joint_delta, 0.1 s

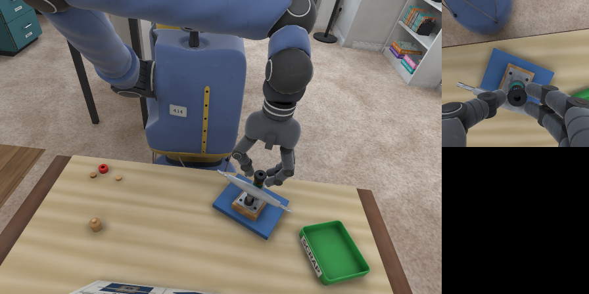R joints 139 4 -97 96 -81 48 108, 572 192 140, 0 0 -100, 26 97 0, 26, tips 0 -25 177, 15 24 178, -15 24 178. Torso joints 226. Camera 1000 58 625, -72 6 -69, 0 100 8

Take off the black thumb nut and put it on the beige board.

R498500502499498500648492t500505500i500495500m500496500
